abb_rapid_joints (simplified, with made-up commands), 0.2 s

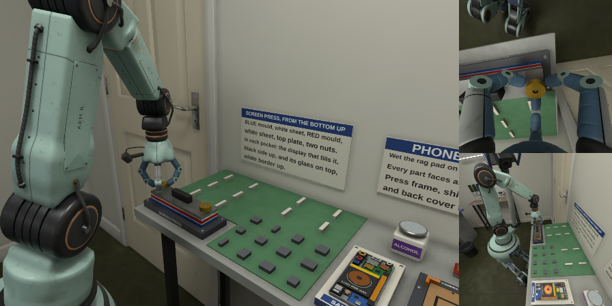R joints -60 -3 131 -15 47 -14, 163 273 42, 0 0 -100, 12 99 0, 34, tips 0 -25 132, 22 13 133, -21 13 133. Torso joints 106. Base. Camera 147 -530 422, 25 91 -33, 96 -27 0
MoveAbsJ [-59.9,-3.2,130.8,-14.5,46.9,-13.9], v10, fine, tool0;
g_MoveTo 34.1;
Set_thumb [0.0,-24.9,132.2];
Set_index [21.6,12.7,132.6];
Set_middle [-21.4,13.3,133.0];
Set_torso [105.6];
Set_base [0.0,0.0,0.0];

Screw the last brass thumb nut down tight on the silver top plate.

MoveAbsJ [-60.2,-3.2,130.9,-15.2,46.9,-42.8], v20, fine, tool0;
g_MoveTo 33.8;
Set_thumb [0.0,-24.8,132.2];
Set_index [21.8,12.7,132.5];
Set_middle [-21.0,13.3,132.8];
